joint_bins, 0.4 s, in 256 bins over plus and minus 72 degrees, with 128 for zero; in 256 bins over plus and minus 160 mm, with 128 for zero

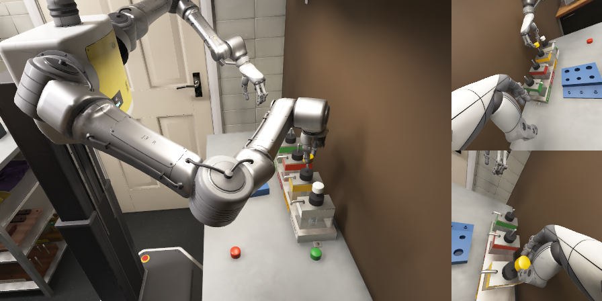R joints 56 37 -58 95 64 -57 2, 686 -41 1069, 0 0 -100, 50 87 0, 25, tips 15 28 134, 25 69 135, 7 69 135, -11 46 60. L joints 76 89 -105 124 69 -19 15, 551 344 1100, 0 0 -100, -70 71 0, 52, tips 13 -16 134, 25 -85 136, 7 -85 135, -11 -44 71. Torso joints 922. Base. Camera 431 -769 1615, -1 82 -57, 100 -3 -7

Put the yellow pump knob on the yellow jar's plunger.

127 127 128 127 127 129 127 24 128 128 128 129 129 129 128 128 128 128 128 128 128 128 128 128 128 128 128 128 128 128 128 128 128 128 128 128 128 128 128 128 128 128 128 128
